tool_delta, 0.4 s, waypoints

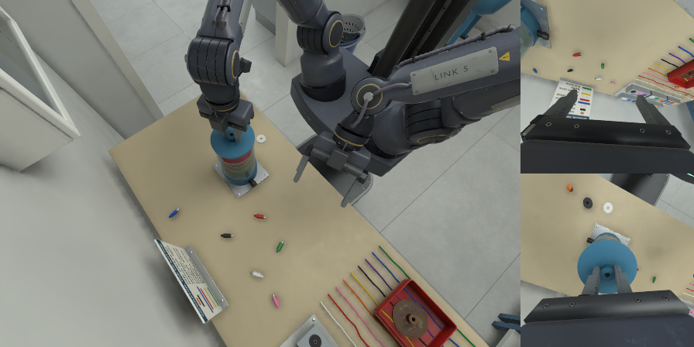R -85 522 332, 0 100 0, 92 0 -39, 26. L 126 541 191, -33 77 -55, 86 1 -51, 110. Base. Camera 746, -3 92 39, 100 3 0

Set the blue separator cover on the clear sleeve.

R500500510500500500474 L500500500 B500500500
